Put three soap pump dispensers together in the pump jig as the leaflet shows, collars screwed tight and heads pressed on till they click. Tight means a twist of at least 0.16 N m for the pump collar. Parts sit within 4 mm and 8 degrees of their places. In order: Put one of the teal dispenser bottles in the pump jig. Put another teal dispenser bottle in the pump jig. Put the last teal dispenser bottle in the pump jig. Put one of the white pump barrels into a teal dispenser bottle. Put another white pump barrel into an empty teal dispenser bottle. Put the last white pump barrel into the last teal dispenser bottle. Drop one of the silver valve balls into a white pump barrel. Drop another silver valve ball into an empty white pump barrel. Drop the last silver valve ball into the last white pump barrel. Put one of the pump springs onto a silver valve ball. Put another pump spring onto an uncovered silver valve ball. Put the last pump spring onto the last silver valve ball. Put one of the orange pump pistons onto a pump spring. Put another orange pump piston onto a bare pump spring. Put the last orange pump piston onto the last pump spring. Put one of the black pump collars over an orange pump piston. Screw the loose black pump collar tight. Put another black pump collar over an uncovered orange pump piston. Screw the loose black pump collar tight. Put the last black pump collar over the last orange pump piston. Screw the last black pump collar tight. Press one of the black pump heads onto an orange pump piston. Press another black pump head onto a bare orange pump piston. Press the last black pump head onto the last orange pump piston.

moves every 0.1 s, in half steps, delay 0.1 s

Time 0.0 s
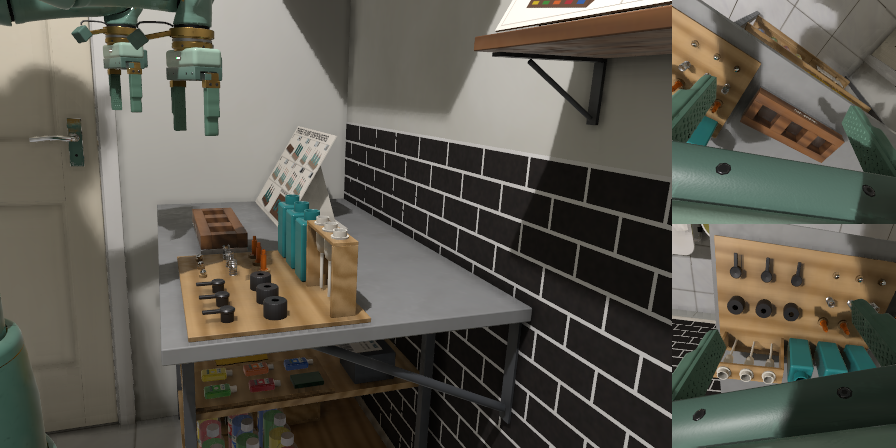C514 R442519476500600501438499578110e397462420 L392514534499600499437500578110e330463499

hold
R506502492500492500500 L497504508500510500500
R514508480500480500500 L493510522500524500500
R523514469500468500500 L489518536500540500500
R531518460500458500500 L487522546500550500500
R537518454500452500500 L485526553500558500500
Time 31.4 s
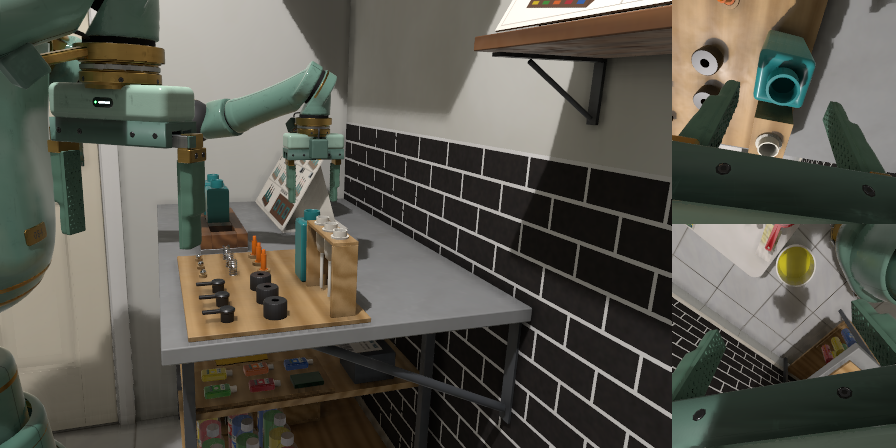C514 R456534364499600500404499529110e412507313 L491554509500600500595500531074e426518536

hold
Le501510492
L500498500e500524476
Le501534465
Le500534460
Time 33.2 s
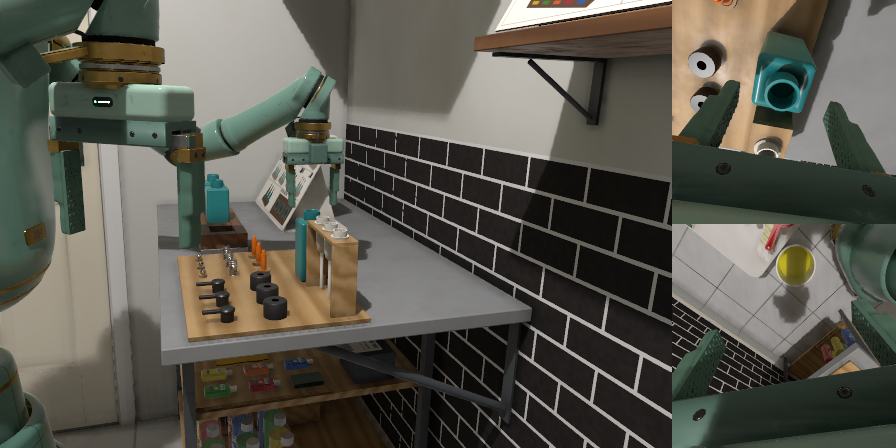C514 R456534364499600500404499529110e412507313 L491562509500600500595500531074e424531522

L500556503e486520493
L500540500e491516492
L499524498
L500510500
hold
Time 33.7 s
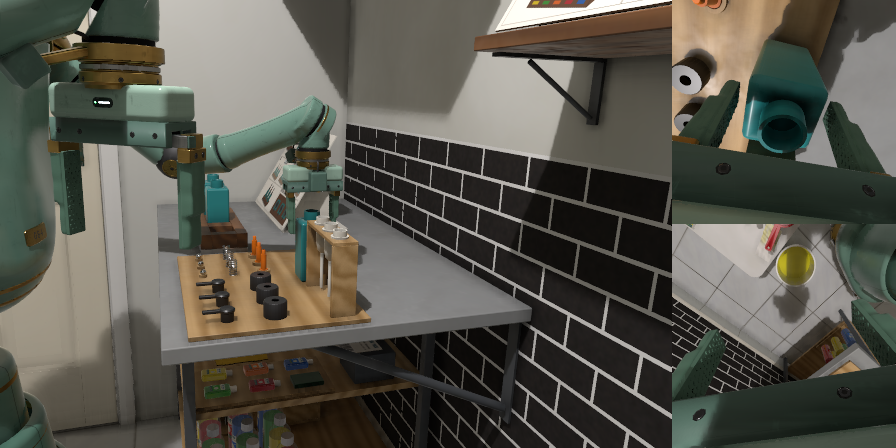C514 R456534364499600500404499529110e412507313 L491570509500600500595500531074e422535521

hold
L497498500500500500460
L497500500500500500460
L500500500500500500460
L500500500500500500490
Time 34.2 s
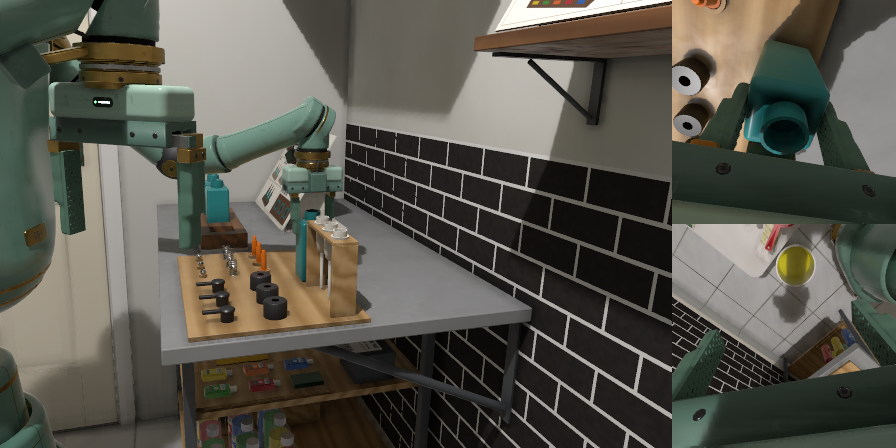C514 R456534364499600500404499529110e412507313 L491570509500600500595500531056e422535521

L500500500500500500490
L500500500500500500490
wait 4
L497482503e502490514
L491462508e503478537
L473446527e491464574
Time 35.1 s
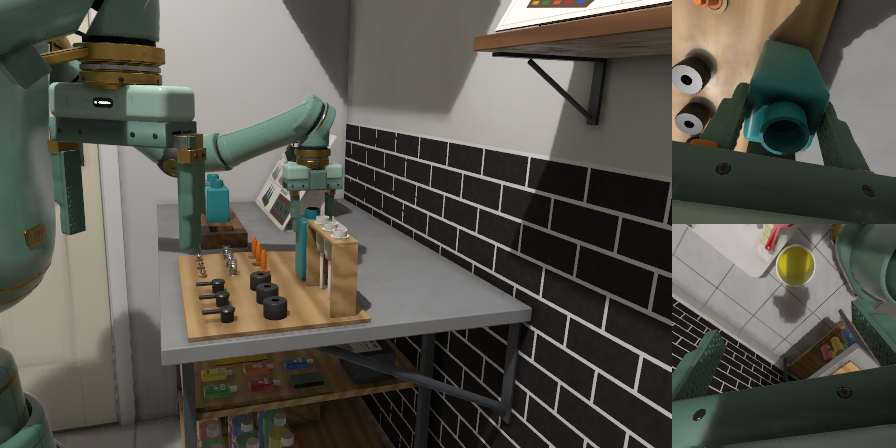C514 R456534364499600500404499529110e412507313 L490566509501600500595499531056e422532525

L453444546e474452607
L436452564e455446619
L427468572e442458604
L426476573
L426484573
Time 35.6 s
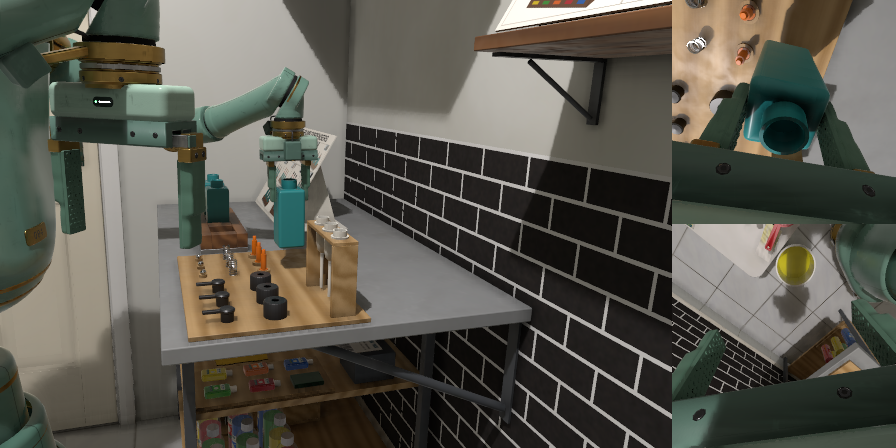C514 R456534364499600500404499529110e412507313 L474556526501600500595499531056e409522551

L424488574501502502500
L424492577
L422496578e413480552
L425500576e412480542
L425502576e409472539
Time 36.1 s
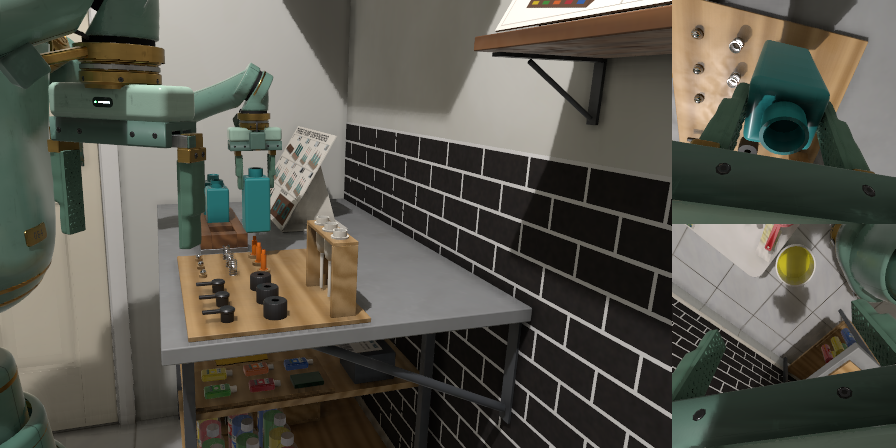C514 R456534364499600500404499529110e412507313 L454555545501600500595499531056e387517566

L424502577e408462535
L424504574e409464526
L430504572e418478513
L444504557
L460502540
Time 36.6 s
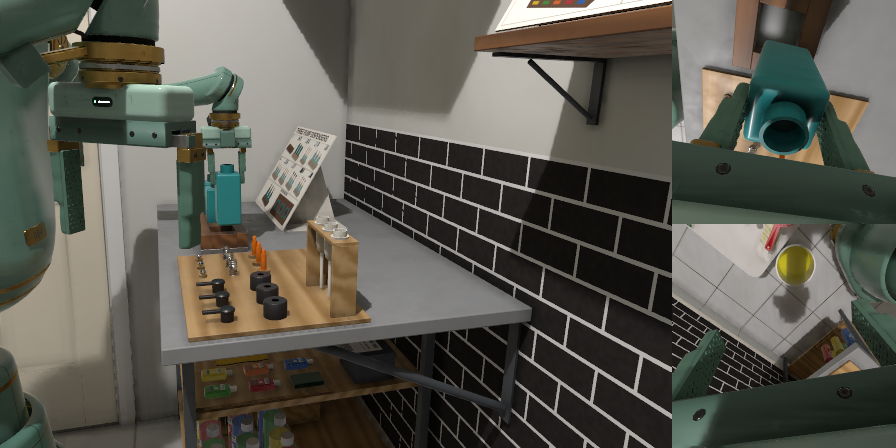C514 R455534364499600500404499529110e412507313 L436556564501600499595499531056e364511571

L480500520
hold
L498498501
hold
L498500501
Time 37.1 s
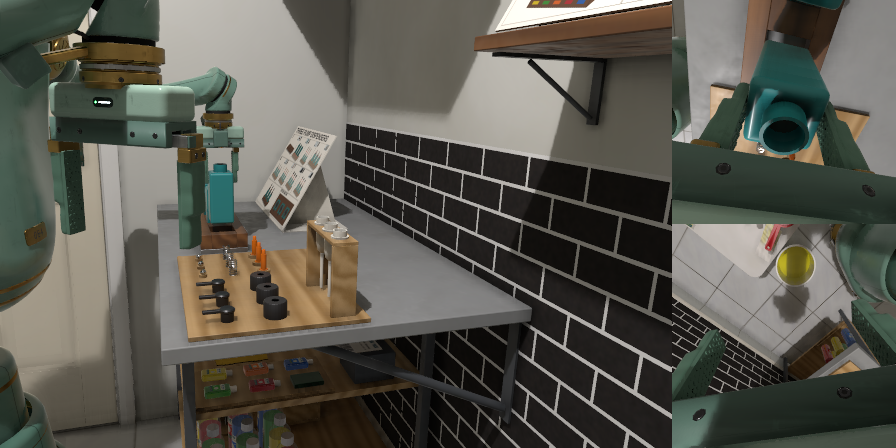C514 R456534364499600500404499529110e412507313 L433556567500600500595500531056e362512571

L498508507
L498516510
L498518507
L500516503
L500520500
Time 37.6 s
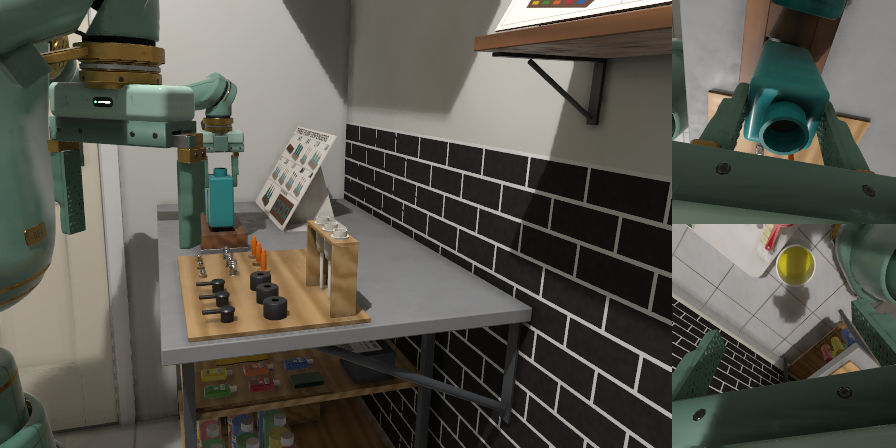C514 R456534364499600500404499529110e412507313 L433560568500600500595500531056e362515570

L500524500
L499532498
L498538501e498536483
L498534501
L500524500
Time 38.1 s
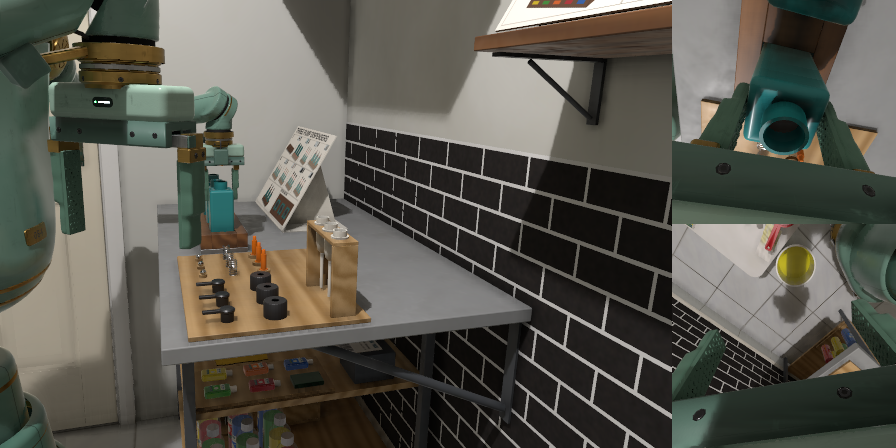C514 R456534364499600500404499529110e412507313 L433568568500600500595500531056e361522567

L500510500
hold
hold
L500502500500502500518
hold
hold
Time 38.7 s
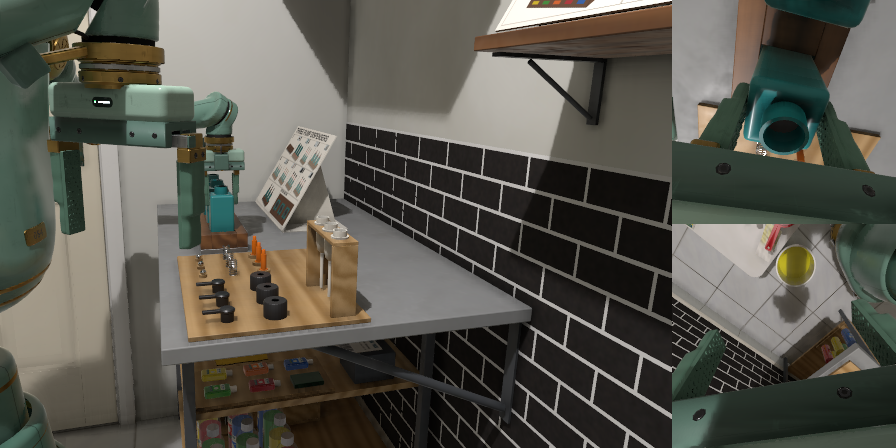C514 R456534364499600500404499529110e412507313 L433570568500600499595500530069e362523566

hold
L499488498
L497472500
L503448495502506499500
L514426480500520500500
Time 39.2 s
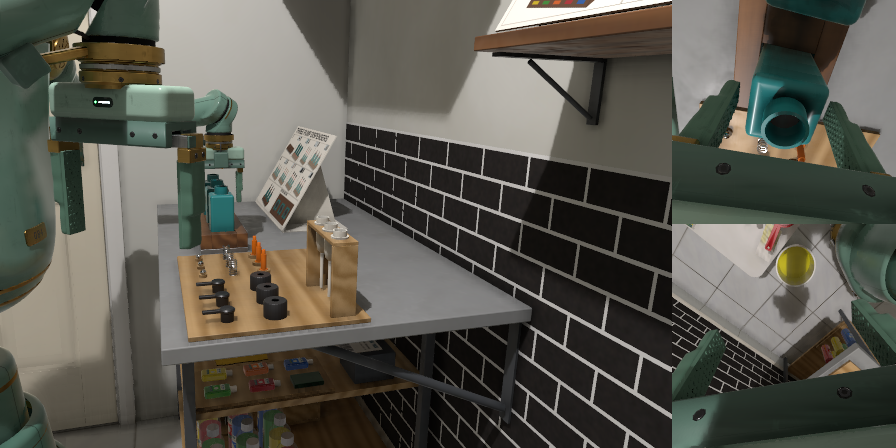C514 R456534364499600500404499529110e412507313 L433564568501600500596499529074e362518568

L531426460500534500464e541442525
L548452439500540500500e562464513
L559478427500542500500e578498495
L565494422498546501500e585528479
L568500417498550501500e592544465
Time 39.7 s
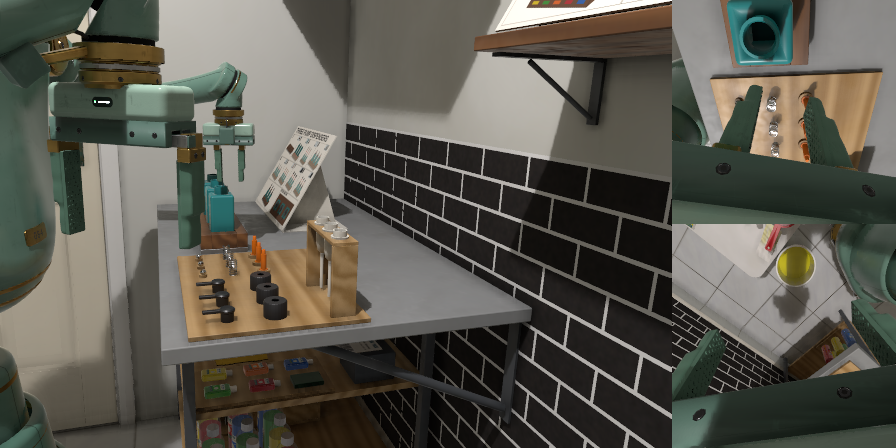C514 R456534364499600500404499529110e412507313 L445553554500600501600500497038e378513570

L569500415499554498500e591544458
L568500414500556497500
L567500415500556497500e587520453
L568500417499554498500e584508453
L568500417500554500500e582502447
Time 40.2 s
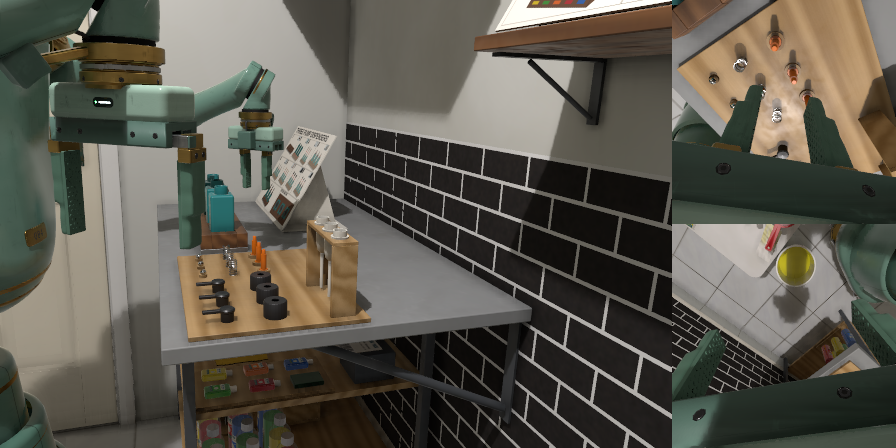C514 R456534364499600500404499529110e412507313 L463554532500600500586500449038e402520558

L568500417500554500500e579498444
L568500417500552497500e574500438
L567502415500548497500e570498434
L567500415499546498500
L566500418499542498500
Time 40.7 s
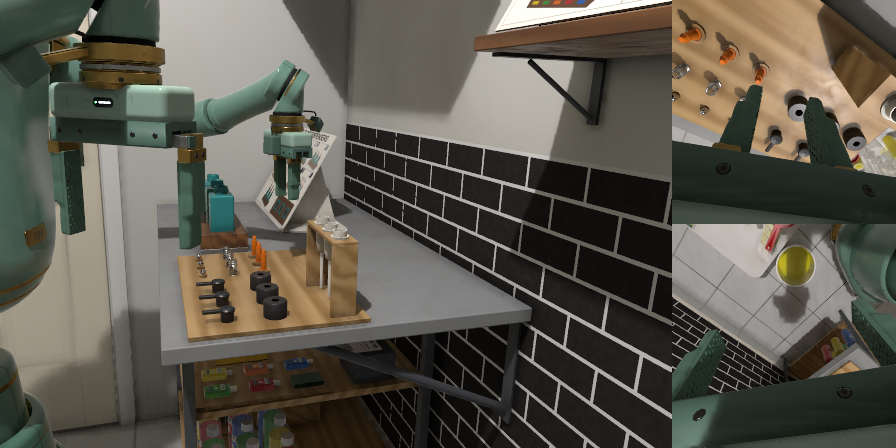C514 R456534364499600500404499529110e412507313 L483554508499600500549501413038e422519541

L566500418500538497500
L559502427500528497500
L540502446
L523500469
hold
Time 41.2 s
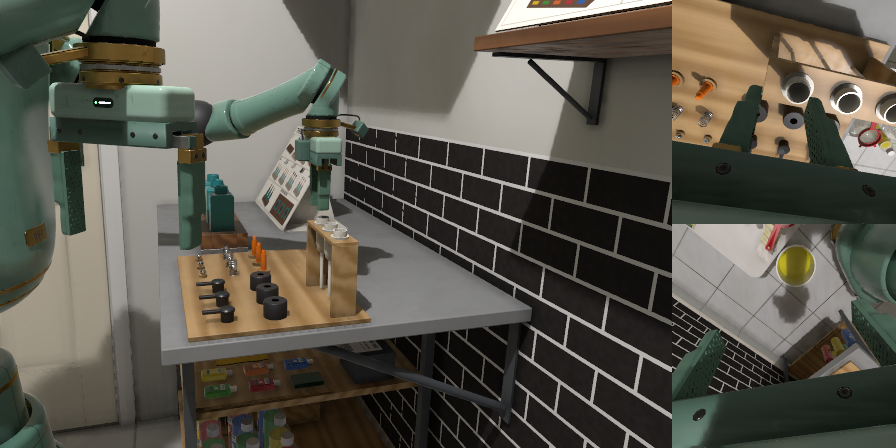C514 R456534364499600500404499529110e412507313 L496554491499600501531501405038e433518522

hold
L500500500
hold
hold
L500516500
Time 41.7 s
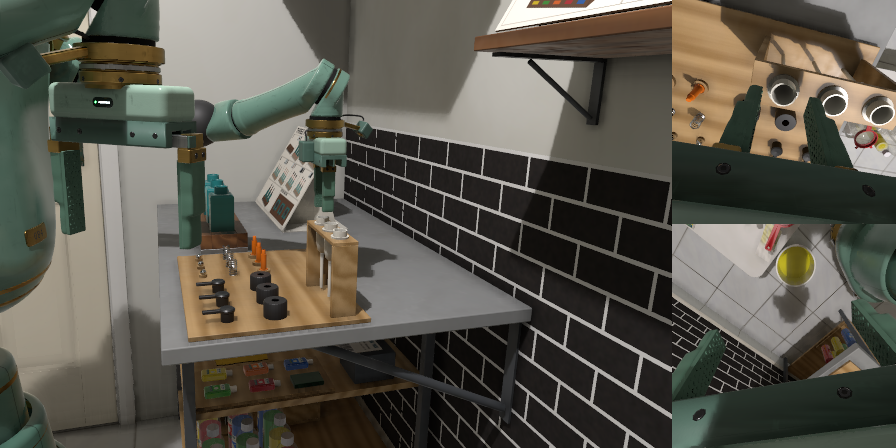C514 R456534364499600500404499529110e412507313 L496554491500600500531500405038e433518522

L500530500
L500530500
L498518501
L497508500
hold
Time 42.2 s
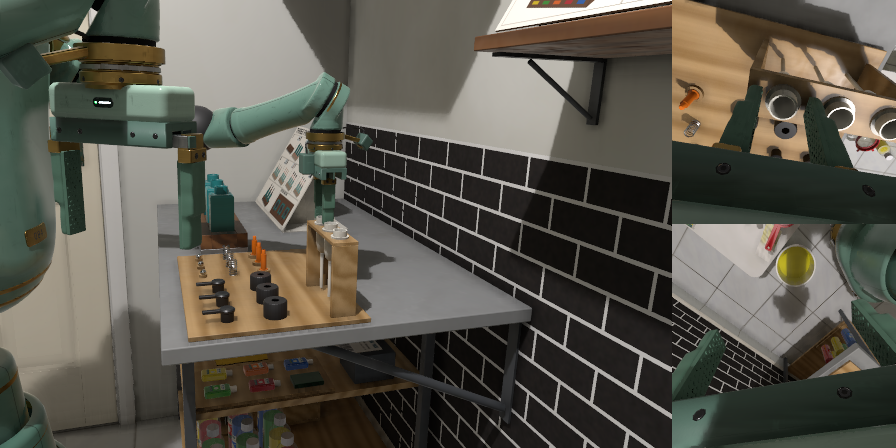C514 R456534364499600500404499529110e412507313 L496560491500600500531500405038e432521521

L500500500
L500498500500500500462
hold
hold
hold
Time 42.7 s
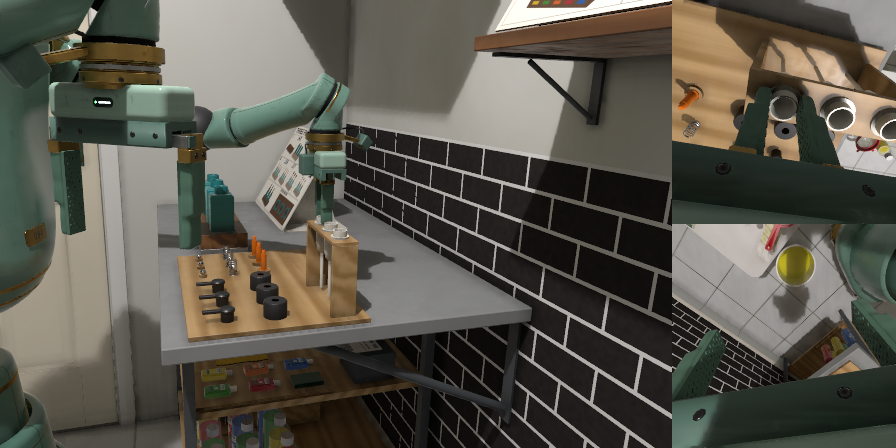C514 R456534364499600500404499529110e412507313 L496560491500600500531500405023e432521521

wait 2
L498480501
L498456501
L500426500
L499404498e523430523
L499392498e522406531
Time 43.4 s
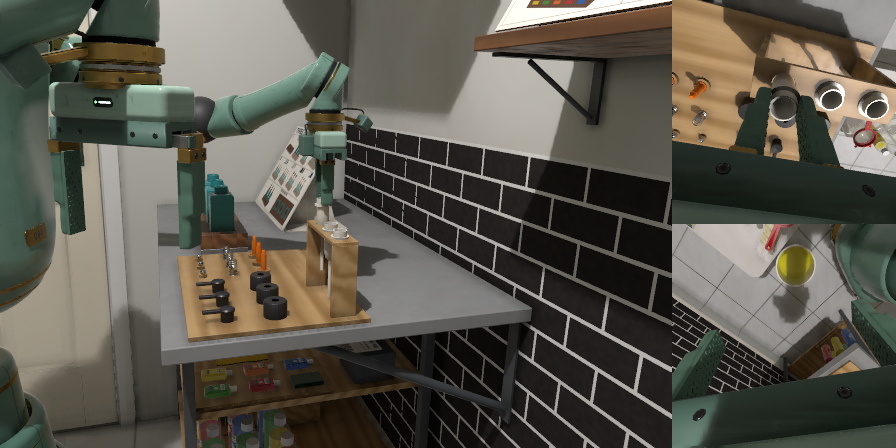C514 R456534364499600500404499529110e412507313 L497543491501600501531501405023e435512524

L497388500498500501500e520400525
L496388501e513400521
L492394509e506404522
L476420537e485422547
L457454567
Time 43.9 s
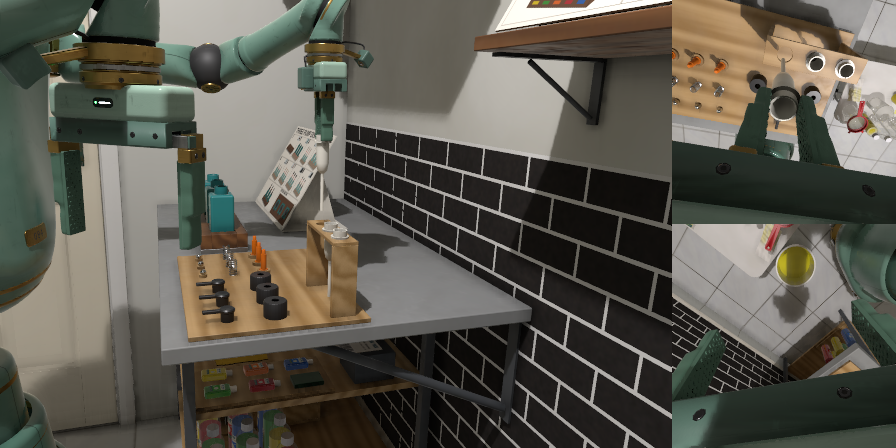C514 R456534364499600500404499529110e412507313 L494519494501600501531500405023e437487532

L445480586
L441496594
L440502592e432494583
L440504592e431490576
L438504594e427500569
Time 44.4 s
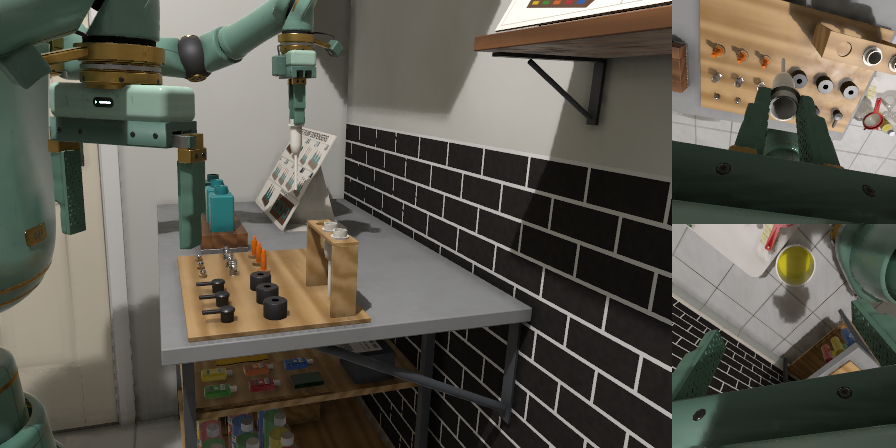C514 R456534364499600500404499529110e412507313 L478517521501600500531500405023e420485555

L440506592
L441504594
L441504594
L440502592
L440502592
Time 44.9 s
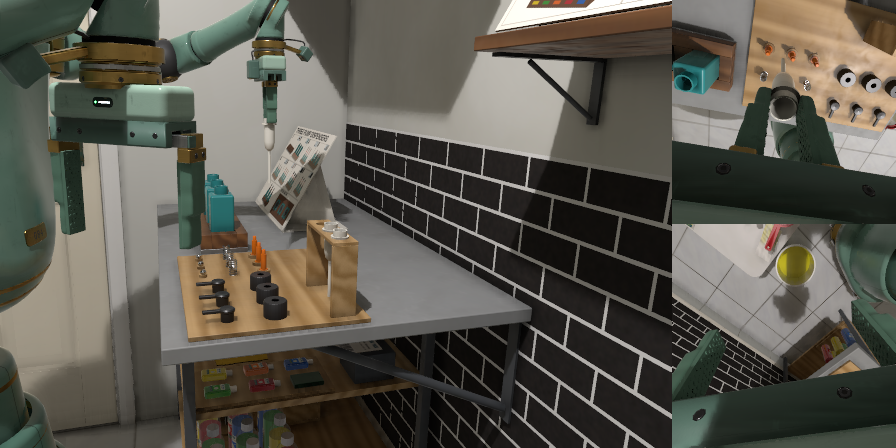C514 R456534364499600500404499529110e412507313 L463518543500600500531499405023e399486569

L440504592
L441504594
L441504594503500500500
L441504591
L441502591
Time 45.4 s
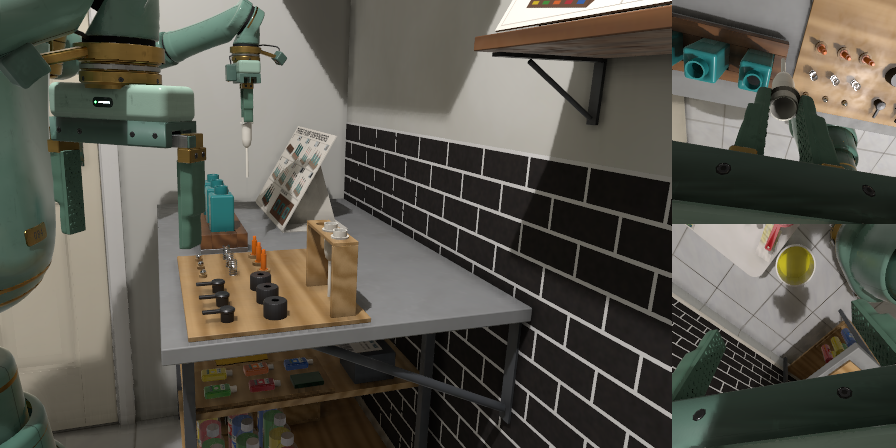C514 R456534364499600500404499529110e412507313 L448520568500600500531500405023e378485575

L441502591
L441502591
L441502591
L441502591
L441504591
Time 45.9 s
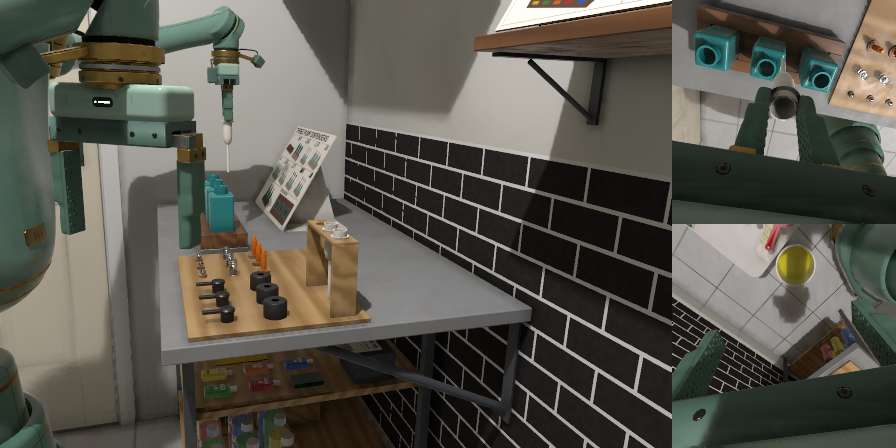C514 R456534364499600500404499529110e412507313 L432520592500600499531499405023e363481576

L441504591
L445502586
L456502568503502500500
L471500546
L486500523
